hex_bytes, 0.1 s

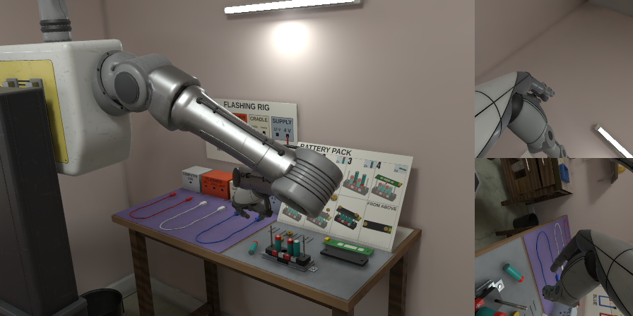R 19 532 1251, 25 78 57, -92 1 39, 14, tips 15 29 134, 16 73 136, 7 47 80, -11 44 71. L -431 54 1620, 92 -17 36, 39 36 -84, 104, tips 9 10 133, 25 -112 135, 7 -113 135, -11 -113 131. Base. Camera 662, -2 27 96, 100 6 0

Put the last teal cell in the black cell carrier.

8B383E8CE79074F78DDD9800800800800800800800800800800800800800800800800800800000800800800800800800800800800800800800800800800
